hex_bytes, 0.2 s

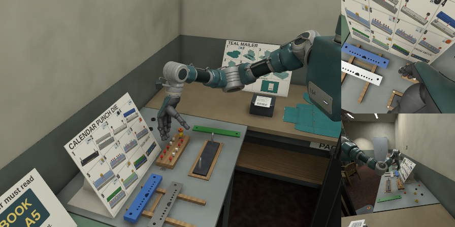R 13 628 977, 41 76 -51, -72 61 33, 96, tips 15 -12 123, 21 106 124, 4 106 125, -13 107 122, -28 104 102. Base. Camera 1632, 0 49 87, 100 0 0

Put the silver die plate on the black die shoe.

9C97A096674F7337E0000800800800800800800800800800800800800800800800800800800
